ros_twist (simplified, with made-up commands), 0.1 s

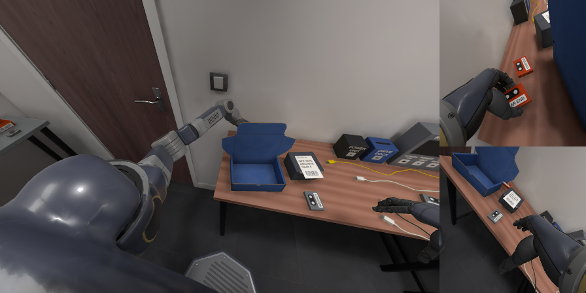R 425 -310 171, 0 0 -100, 75 67 0, 96, tips 15 -12 123, 21 106 124, 4 106 125, -13 107 122, -28 104 102. L 652 201 40, -12 -14 -98, -76 65 0, 49, tips 16 -13 125, 21 -77 126, 4 -76 125, -13 -76 122, -27 -73 109. Base. Camera 102 40 601, 58 35 -74, 52 -86 0

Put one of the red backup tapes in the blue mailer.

right_twist: {linear: {x: 0.000, y: 0.000, z: 0.000}, angular: {x: 0.00, y: 0.00, z: 0.00}}
right_gripper: {position: 0.096}
right_thumb: {thumb_x: 0.000, thumb_y: 0.000, thumb_z: 0.000}
right_index: {index_x: 0.000, index_y: 0.000, index_z: 0.000}
right_middle: {middle_x: 0.000, middle_y: 0.000, middle_z: 0.000}
right_ring: {ring_x: 0.000, ring_y: 0.000, ring_z: 0.000}
right_little: {little_x: 0.000, little_y: 0.000, little_z: 0.000}
left_twist: {linear: {x: -0.088, y: 0.133, z: 0.104}, angular: {x: -0.05, y: 0.01, z: 0.16}}
left_gripper: {position: 0.034}
left_thumb: {thumb_x: 0.000, thumb_y: 0.000, thumb_z: 0.000}
left_index: {index_x: 0.000, index_y: 0.000, index_z: 0.000}
left_middle: {middle_x: 0.000, middle_y: 0.000, middle_z: 0.000}
left_ring: {ring_x: 0.000, ring_y: 0.000, ring_z: 0.000}
left_little: {little_x: 0.000, little_y: 0.000, little_z: 0.000}
cmd_vel: {linear: {x: 0.000, y: 0.000}, angular: {z: 0.00}}
